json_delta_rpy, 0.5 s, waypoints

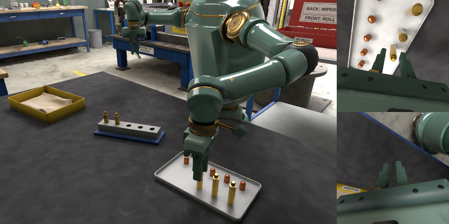R 420 -238 194, 1 0 -100, -94 35 -1, 16. L 444 588 62, 0 1 -100, 74 67 1, 32. Base. Camera 694 1054 486, -30 -85 -44, -94 33 0

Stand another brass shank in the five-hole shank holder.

{"right": {"position": {"x": 0.5, "y": -0.2, "z": 0.4}}, "left": {"position": {"x": 0.4, "y": -0.3, "z": -7.3}, "rotation": {"roll": 0.1, "pitch": 0.2, "yaw": 0.6}}, "base": {"forward": 0.0, "left": 0.4, "turn_left": 0.0}}
